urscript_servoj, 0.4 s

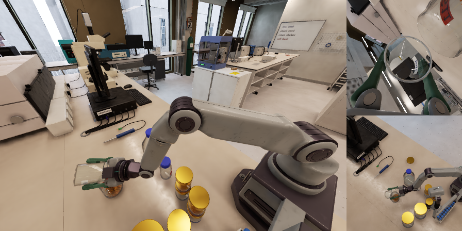R joints -50 72 87 0 -57 144, 428 506 1075, 63 75 -22, -70 43 -57, 69. Camera 70 406 1484, 65 -50 -57, -61 -79 0
servoj([-0.8674, 1.2530, 1.5257, -0.0017, -0.9907, 2.5174])
rq_move(80)

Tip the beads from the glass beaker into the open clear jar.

servoj([-0.8451, 1.1598, 1.5839, -0.0351, -0.9238, 2.4275])
rq_move(115)
